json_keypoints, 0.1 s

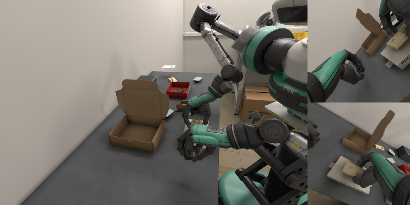R 442 -77 59, 12 18 -98, 85 -53 1, 34, tips 16 22 124, 24 71 125, 7 72 125, -10 43 56, -22 42 51. L 534 74 84, 45 -13 -88, -63 65 -42, 22, tips 16 -27 124, 24 -64 125, 6 -64 126, -10 -43 56, -22 -42 51. Base. Camera 680 405 463, -15 -86 -49, -97 22 -9
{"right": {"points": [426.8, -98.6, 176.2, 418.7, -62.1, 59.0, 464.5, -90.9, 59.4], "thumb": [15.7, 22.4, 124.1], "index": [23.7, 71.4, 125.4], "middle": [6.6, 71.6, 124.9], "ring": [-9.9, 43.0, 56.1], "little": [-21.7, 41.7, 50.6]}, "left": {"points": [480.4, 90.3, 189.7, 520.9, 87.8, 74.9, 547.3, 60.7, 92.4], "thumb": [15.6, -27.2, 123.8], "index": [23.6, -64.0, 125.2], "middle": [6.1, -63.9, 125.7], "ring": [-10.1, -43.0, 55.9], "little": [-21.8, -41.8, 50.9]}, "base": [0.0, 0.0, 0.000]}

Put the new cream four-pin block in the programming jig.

{"right": {"points": [427.0, -98.7, 169.8, 425.2, -66.1, 52.7, 458.4, -86.9, 53.0], "thumb": [18.8, 50.3, 115.2], "index": [22.1, 55.7, 121.3], "middle": [5.7, 59.3, 120.8], "ring": [-10.2, 42.5, 55.8], "little": [-21.1, 41.2, 50.9]}, "left": {"points": [480.4, 90.2, 189.7, 525.7, 82.8, 78.1, 542.6, 65.5, 89.2], "thumb": [17.2, -45.4, 118.7], "index": [22.3, -53.6, 121.9], "middle": [5.9, -56.6, 122.3], "ring": [-10.0, -42.6, 55.9], "little": [-21.2, -41.2, 51.4]}, "base": [0.0, -0.1, 0.000]}
